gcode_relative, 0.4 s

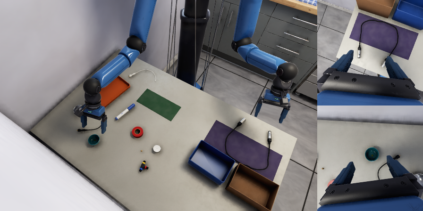R 621 -463 944, 44 -10 -89, -22 -98 1, 94. L 518 354 1003, 43 -2 -90, -29 -95 -12, 94. Base. Camera 1033 -89 1857, -52 -7 -85, -10 99 -2

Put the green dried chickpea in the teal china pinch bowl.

T1 G91 G1 X-18.0 Y9.2 Z13.0
